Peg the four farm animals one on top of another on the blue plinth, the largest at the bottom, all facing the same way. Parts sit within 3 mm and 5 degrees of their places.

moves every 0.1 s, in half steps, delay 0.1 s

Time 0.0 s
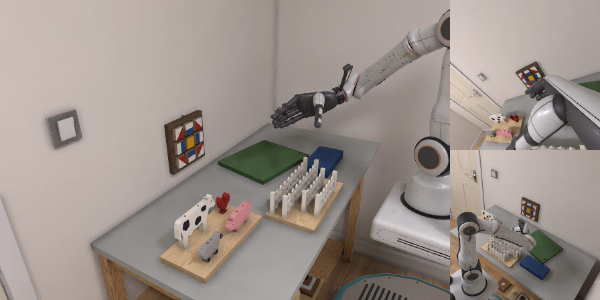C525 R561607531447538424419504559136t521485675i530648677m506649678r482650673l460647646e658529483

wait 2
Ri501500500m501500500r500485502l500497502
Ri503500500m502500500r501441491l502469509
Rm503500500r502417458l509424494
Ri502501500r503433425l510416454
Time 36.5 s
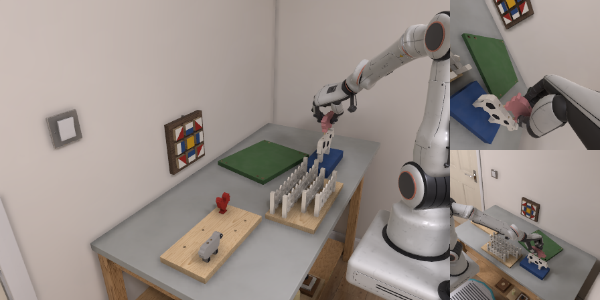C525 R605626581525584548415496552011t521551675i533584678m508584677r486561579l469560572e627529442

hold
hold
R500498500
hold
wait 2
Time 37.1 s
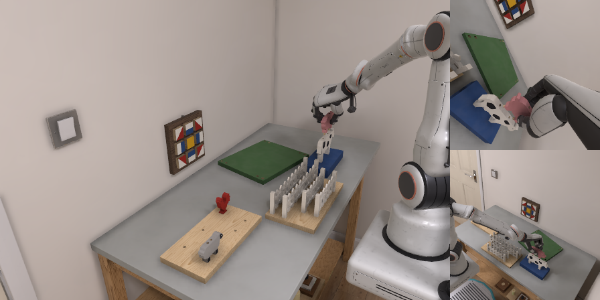C525 R605626581525584548415496552011t521551675i533584678m508584677r486561579l469560572e627529442

R499500498
R497500499
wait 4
R499502498
R499504498503500501500
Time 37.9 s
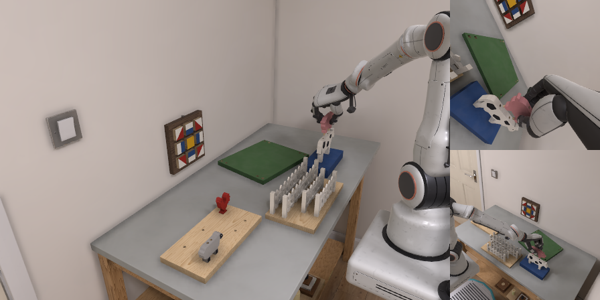C525 R605627581525584548415496552011t521551675i533584678m508584677r486561579l469560572e627529442

R497506499
R498508501501502502500t503532487i497480492
R498508501
R498508501
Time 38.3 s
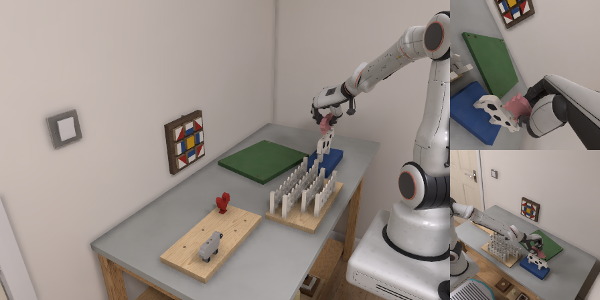C525 R604628581525584548415495553011t521551675i533584678m508584677r486561579l469560572e627529443

R497508499
R499510498501500502500
R499508498
R502508499
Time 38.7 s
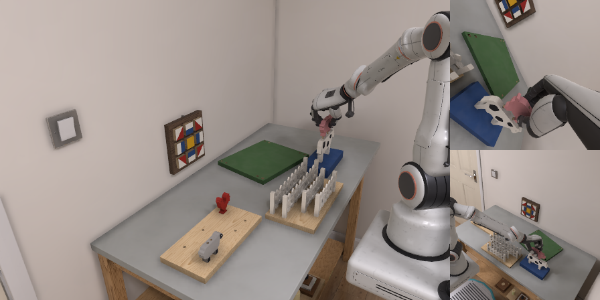C525 R604631581524584548415494553011t520551675i533584678m508584677r486561579l469560572e627529444

R499512498
R499510498
R499508498
R500506500
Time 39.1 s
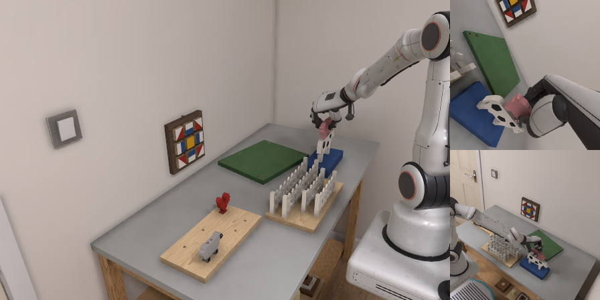C525 R604633581524584548416494553011t520551675i533584678m508584677r486561579l469560572e627529445

R500506500
hold
hold
Rt502525491i498485495m500487495
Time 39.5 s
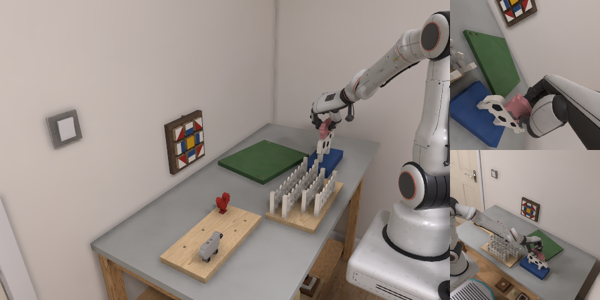C525 R604633581524584548416494553012t520551675i533584678m509585677r486561579l469560572e627529446

R499502498t501509497i499495498m500495498
Rt500499500i500501500m500501500
Rt500499500i500501500
Rt500499500i500502500m500502500
Rt500499500i500502500m500502500
Rt501494500i500506500m500506500r500499502l500499502
